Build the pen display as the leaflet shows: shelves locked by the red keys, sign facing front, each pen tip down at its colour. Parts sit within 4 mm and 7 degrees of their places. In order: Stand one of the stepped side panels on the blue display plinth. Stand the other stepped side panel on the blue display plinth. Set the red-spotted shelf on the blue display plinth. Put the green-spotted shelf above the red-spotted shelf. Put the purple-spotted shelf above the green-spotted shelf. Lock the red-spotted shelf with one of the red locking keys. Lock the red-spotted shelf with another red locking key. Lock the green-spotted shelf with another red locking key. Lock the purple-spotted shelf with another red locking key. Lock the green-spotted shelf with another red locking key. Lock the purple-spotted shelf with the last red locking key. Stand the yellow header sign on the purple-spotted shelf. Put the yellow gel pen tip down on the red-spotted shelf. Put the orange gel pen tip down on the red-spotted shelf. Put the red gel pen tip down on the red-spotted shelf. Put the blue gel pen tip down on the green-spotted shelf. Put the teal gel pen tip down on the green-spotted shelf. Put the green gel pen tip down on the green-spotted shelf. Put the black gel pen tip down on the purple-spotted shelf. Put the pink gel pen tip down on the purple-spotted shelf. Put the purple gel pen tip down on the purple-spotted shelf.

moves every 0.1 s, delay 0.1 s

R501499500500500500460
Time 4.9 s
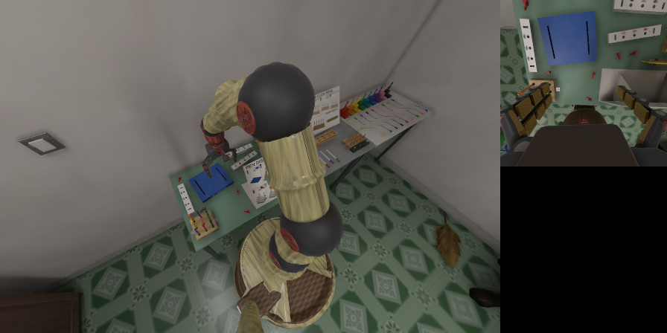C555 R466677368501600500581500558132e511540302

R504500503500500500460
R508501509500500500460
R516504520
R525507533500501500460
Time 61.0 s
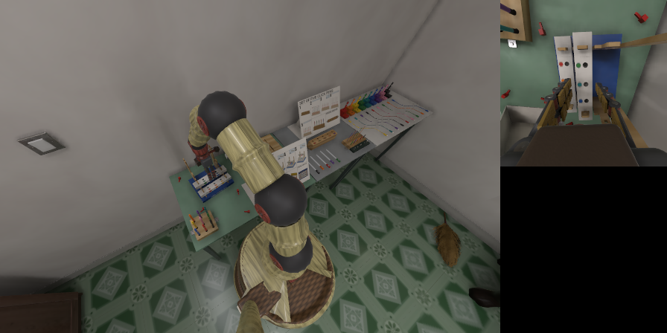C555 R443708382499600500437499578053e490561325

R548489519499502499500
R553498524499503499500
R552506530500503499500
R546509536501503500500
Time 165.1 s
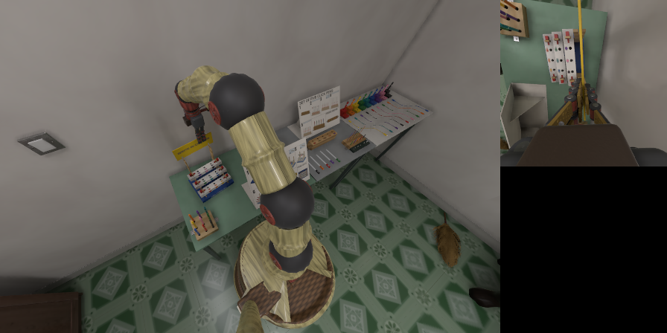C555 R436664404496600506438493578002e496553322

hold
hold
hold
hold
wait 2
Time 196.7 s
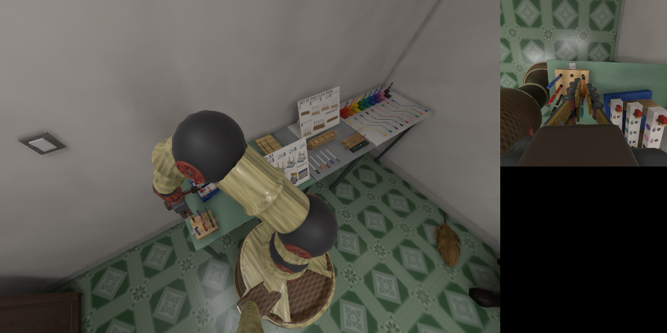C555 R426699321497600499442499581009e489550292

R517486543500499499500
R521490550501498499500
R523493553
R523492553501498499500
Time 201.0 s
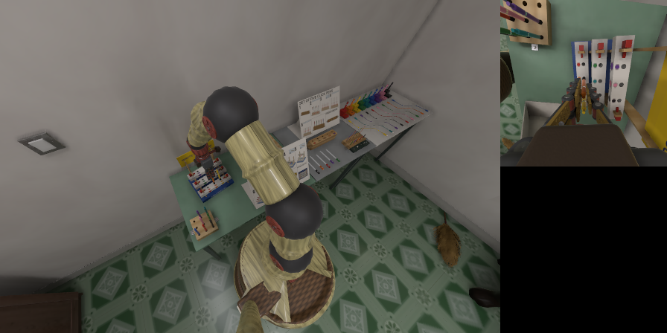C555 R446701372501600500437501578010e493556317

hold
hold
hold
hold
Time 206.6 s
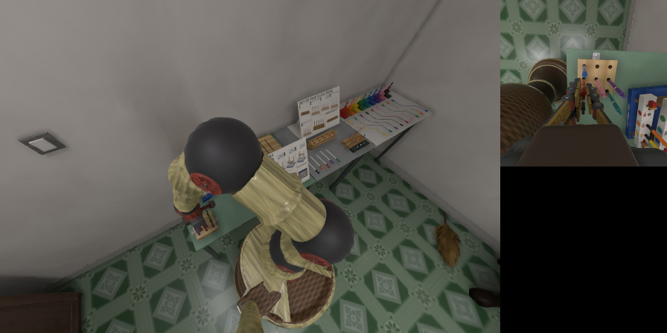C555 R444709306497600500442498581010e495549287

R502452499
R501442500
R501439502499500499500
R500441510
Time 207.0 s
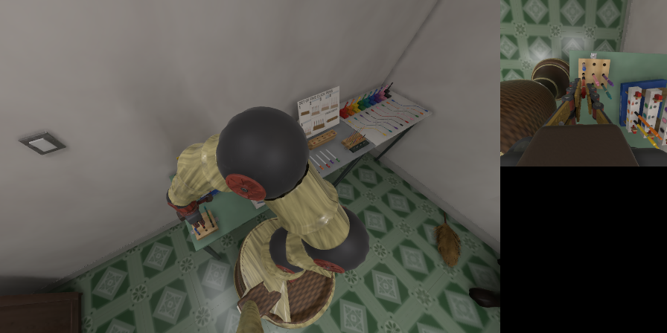C555 R443688307496600500442498581010e510540281

R499446519
R497459535500499499500
R496473548
R495490557500498498500
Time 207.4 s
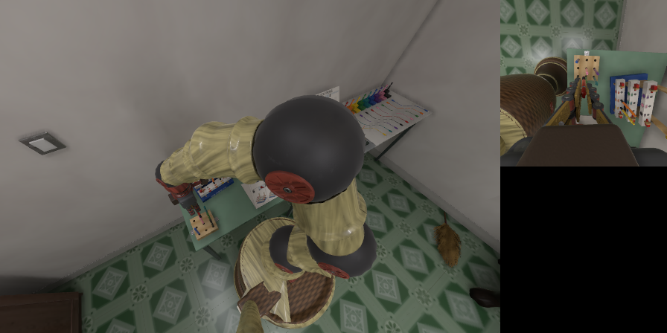C555 R442671319497600499441499581010e515537281

R495502560501498498500
R495509560501498499500
R496511560502498500500
R497511559502498499500
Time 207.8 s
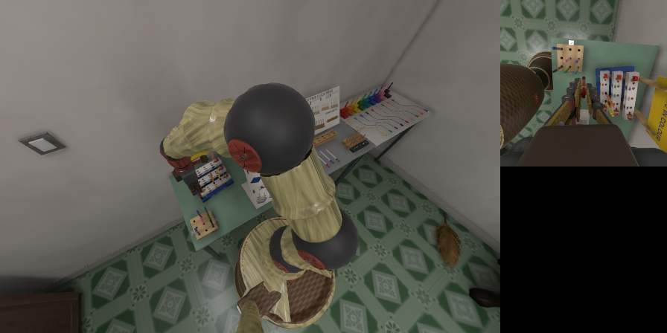C555 R440674342499600498439500579010e506540292

R497513557
R497520550501499499500
R498528540501499500500
R499534526
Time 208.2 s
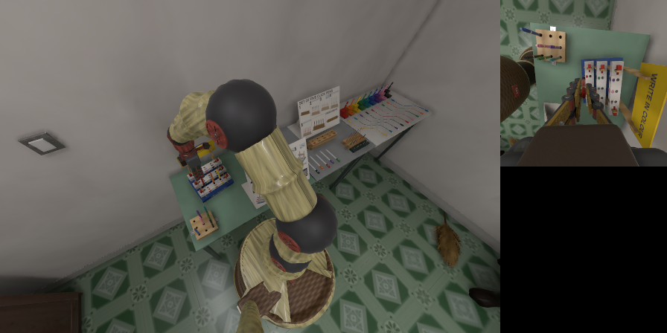C555 R438682361500600498437501578010e497547305

R500533514
R501525505
R502516502
R502507500
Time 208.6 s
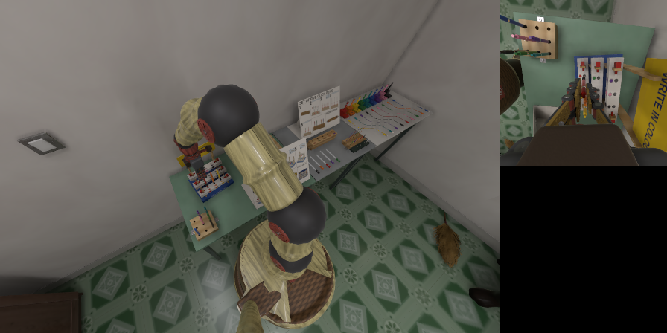C555 R437693365500600499437501578010e493552311

hold
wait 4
R501499500
R501500500501500499500
R501502500
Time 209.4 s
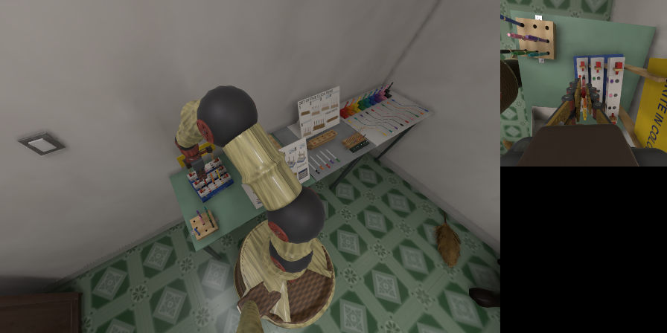C555 R437694365500600500437500578010e492553311

R500504500
R501504501500500499500
R501504501
R501504500
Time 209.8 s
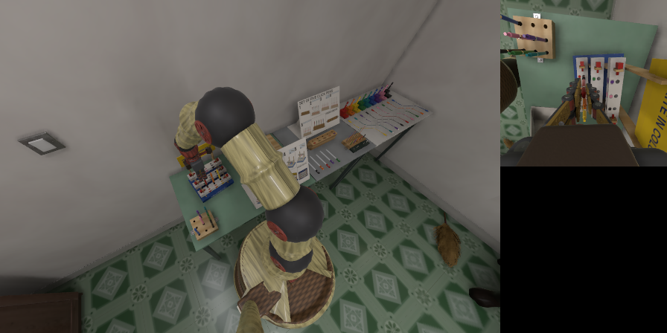C555 R437696365502600500437501578010e490554312

R501504499
R502504500
R502504500
R502505500
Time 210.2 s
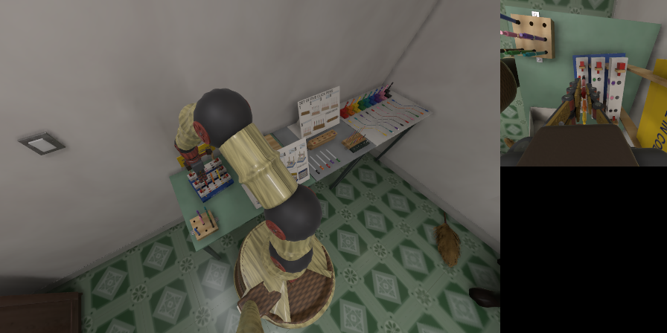C555 R437698365502600500437501578010e490555313

R501504500
R501504500
R501503499
R502502499
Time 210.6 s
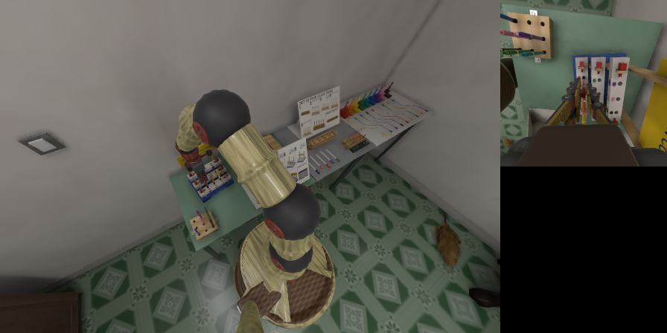C555 R437701365502600500437501578010e489556314

hold
hold
hold
R501498500500500500510
hold
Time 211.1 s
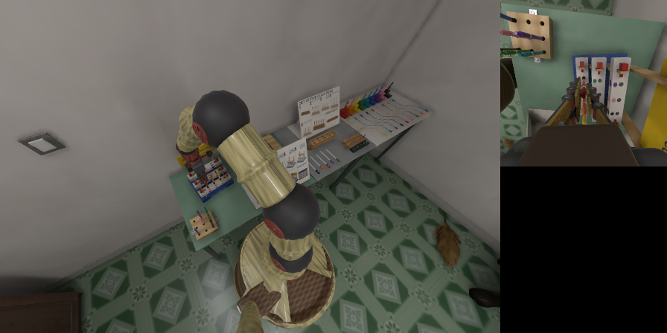C555 R437701365502600500437501578010e489556314

hold
hold
hold
hold
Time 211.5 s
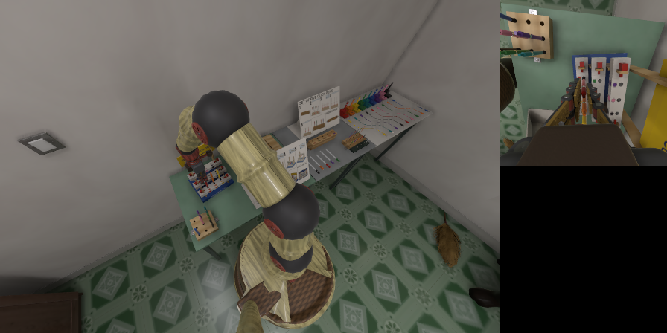C555 R437701365502600500437501578018e488556314

hold
hold
hold
hold
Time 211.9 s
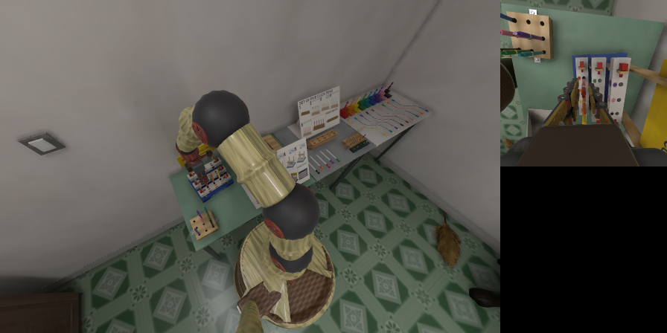C555 R437701365502600500437501578020e488556314

R502497499
R502492499
R502485500
R501474500
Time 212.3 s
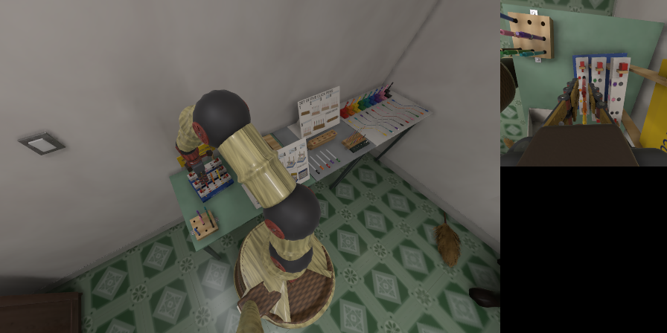C555 R437699365502600501437501578020e490555313

R501466498
R500469492500500501500
R501480482
R501495468
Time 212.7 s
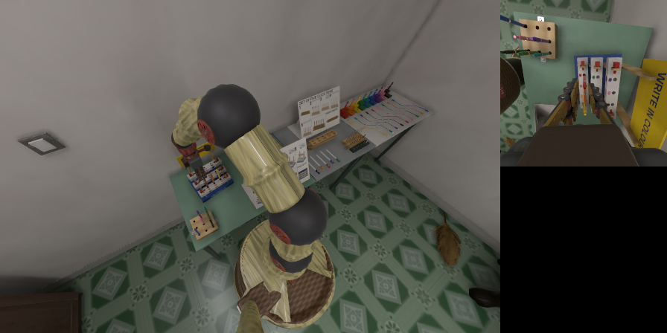C555 R437688362501600501437500578020e494550307

R499504457500501500500
R500510448499502500500
R499510446
R500511445499502501500
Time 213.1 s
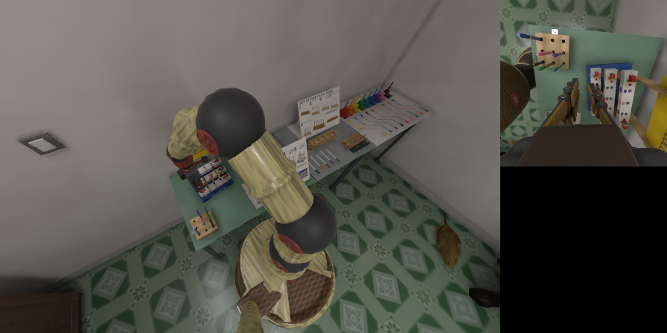C555 R436691344501600501439500579020e495547299

R500512445
R499511445
R499511445499501501500
R499510447499502501500
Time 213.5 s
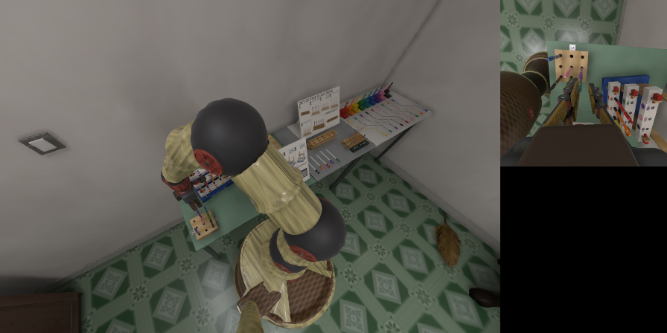C555 R436697322501600501440499580020e495546291

R499510449
R499508457
R500507465499501501500
R500504477
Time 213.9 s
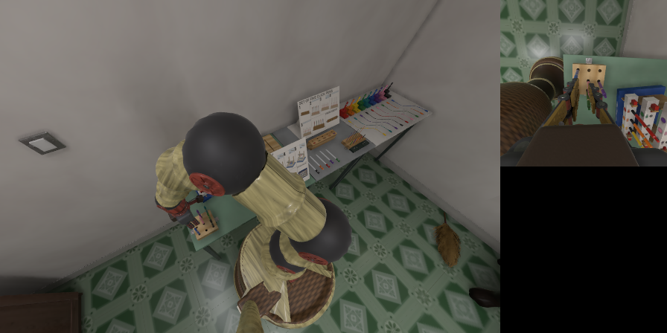C555 R435700305500600501441499581020e494546284

R501502485
hold
R501499497499500500500
hold
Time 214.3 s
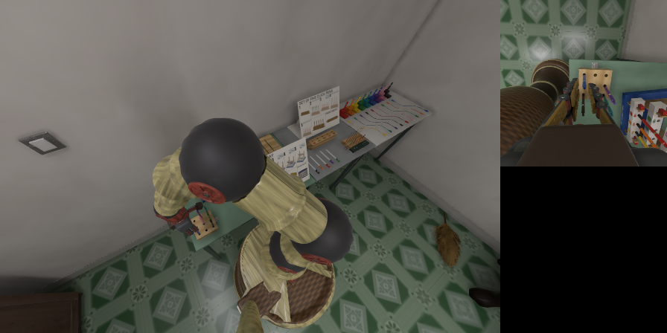C555 R435701301500600501442499581020e494547283

hold
hold
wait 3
R502504501
R502510501500500501500
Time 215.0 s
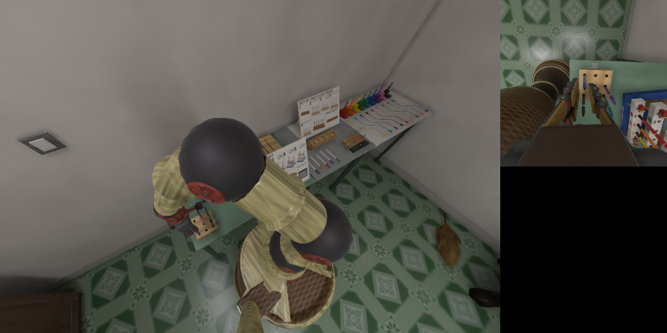C555 R435702301500600500442500581020e493547283

R501518501499500502500
R500521501
R502518501499500502500
R501511501
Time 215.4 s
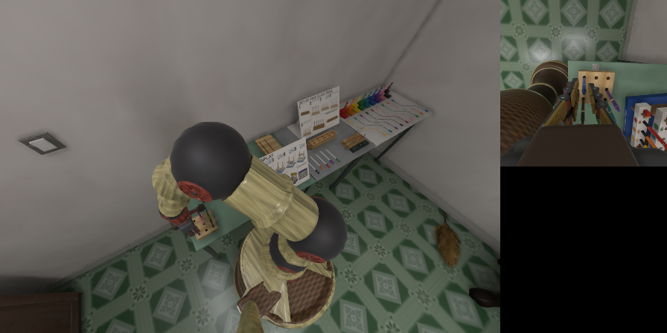C555 R435710301498600499442500581020e488551286

R502504500
hold
hold
R501498500500500500489
